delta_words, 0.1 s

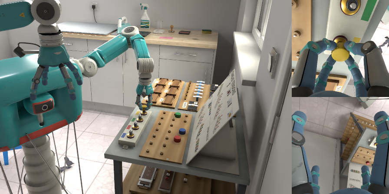R -244 293 679, 0 100 0, 67 0 75, 126, tips 0 -73 123, 72 0 123, 0 72 123, -72 0 123. L 0 586 1144, -2 100 0, -73 -1 -68, 22, tips 0 18 123, 18 0 123, 0 -17 123, -18 0 123. Base. Camera 1450, 1 42 91, 100 -2 0

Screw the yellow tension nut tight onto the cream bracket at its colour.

R left 1 tipaway 0 L left 1 up 2 tipnear 1 cw 26 close 15t500486493i484500491m500518490r517500491
